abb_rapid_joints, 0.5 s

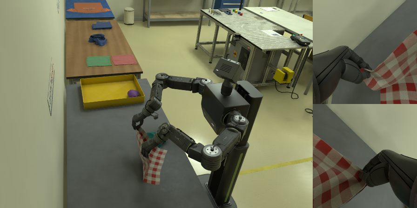R joints 83 40 -88 110 45 -76 74, 562 -107 175, 8 0 -100, 100 1 8, 0, tips 15 39 101, 14 50 104, 4 40 104, -10 41 102, -24 42 92. L joints 90 42 -96 112 47 -74 80, 559 123 175, 9 0 -100, -100 -2 -8, 0, tips 10 -34 103, 19 -41 105, 1 -44 106, -10 -39 102, -23 -40 92. Torso joints 715. Base. Camera 852 1139 1236, -26 -79 -56, -96 27 6
T_ROB_R: MoveAbsJ [83.5,40.1,-87.7,110.3,44.8,-76.5,74.3], vmax, fine, tool0;
T_ROB_R: g_MoveTo 0.0;
T_ROB_R: Set_thumb [15.3,39.4,101.3];
T_ROB_R: Set_index [14.0,49.7,104.5];
T_ROB_R: Set_middle [3.6,39.7,104.4];
T_ROB_R: Set_ring [-10.5,40.5,102.4];
T_ROB_R: Set_little [-23.5,42.2,91.8];
T_ROB_L: MoveAbsJ [90.0,42.0,-95.6,112.0,46.5,-73.5,79.5], vmax, fine, tool0;
T_ROB_L: g_MoveTo 0.0;
T_ROB_L: Set_thumb [10.1,-33.8,103.5];
T_ROB_L: Set_index [18.8,-41.4,105.3];
T_ROB_L: Set_middle [0.8,-43.9,106.4];
T_ROB_L: Set_ring [-10.4,-38.6,102.3];
T_ROB_L: Set_little [-23.1,-39.8,91.8];
Set_torso [714.9];
Set_base [0.0,0.0,0.0];

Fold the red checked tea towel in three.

T_ROB_R: MoveAbsJ [83.4,40.2,-87.7,110.1,44.8,-76.3,74.2], vmax, fine, tool0;
T_ROB_R: Set_thumb [17.4,63.7,86.0];
T_ROB_R: Set_index [16.4,32.6,97.2];
T_ROB_R: Set_middle [4.3,30.7,99.2];
T_ROB_R: Set_ring [-10.5,41.1,102.5];
T_ROB_R: Set_little [-23.5,43.0,91.8];
T_ROB_L: MoveAbsJ [90.0,41.9,-95.6,111.8,46.6,-73.5,79.5], vmax, fine, tool0;
T_ROB_L: Set_thumb [17.4,-66.9,83.9];
T_ROB_L: Set_index [14.1,-19.3,92.9];
T_ROB_L: Set_middle [4.6,-31.6,99.3];
T_ROB_L: Set_ring [-10.3,-38.9,102.5];
T_ROB_L: Set_little [-23.0,-40.3,91.8];
Set_base [-2.8,-134.6,0.2];
